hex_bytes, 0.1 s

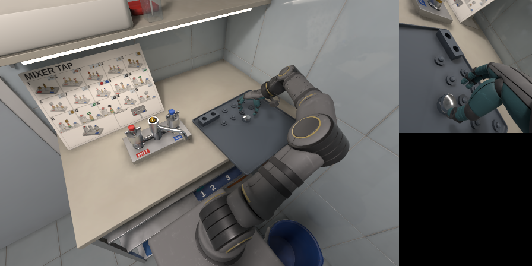R 208 530 574, -1 100 -2, -84 0 55, 49, tips 13 8 105, 20 70 105, 5 71 105. Base. Head -34 50. Camera 592, 0 76 64, 100 0 0

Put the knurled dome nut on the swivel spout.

80180281D800800800620800800800800800800800800800800800800800800
